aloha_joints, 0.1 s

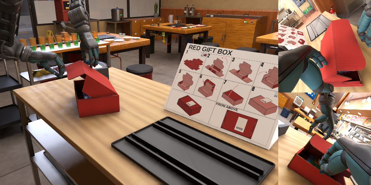R joints -44 3 -54 59 71 82 -38, -38 -73 963, 38 -15 -91, 85 -33 41, 0, tips 14 44 124, 22 54 125, 4 52 125, -12 51 121. L joints 47 11 -130 98 6 -37 46, 119 -60 985, 2 11 -99, 1 99 11, 56, tips 15 -11 124, 24 -82 126, 6 -82 125, -10 -40 66. Torso joints 745. Base. Camera -430 -1031 1262, 62 69 -37, 74 -67 -1
[0.814, 0.198, -2.277, 1.702, 0.113, -0.644, 0.797, 0.58, 0.015, -0.011, 0.124, 0.024, -0.082, 0.126, 0.006, -0.082, 0.125, -0.010, -0.040, 0.066, -0.773, 0.058, -0.942, 1.035, 1.247, 1.439, -0.669, 0.00, 0.014, 0.044, 0.124, 0.022, 0.054, 0.125, 0.004, 0.052, 0.125, -0.012, 0.051, 0.121, 0.745, 0.000, 0.000, 0.000]

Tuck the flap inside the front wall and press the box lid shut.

[0.815, 0.194, -2.279, 1.701, 0.116, -0.642, 0.794, 0.59, 0.015, -0.011, 0.124, 0.025, -0.083, 0.126, 0.006, -0.082, 0.125, -0.010, -0.040, 0.066, -0.786, 0.080, -0.919, 1.101, 1.267, 1.420, -0.688, 0.00, 0.014, 0.047, 0.123, 0.022, 0.051, 0.125, 0.004, 0.052, 0.125, -0.012, 0.051, 0.121, 0.745, 0.000, 0.000, 0.000]
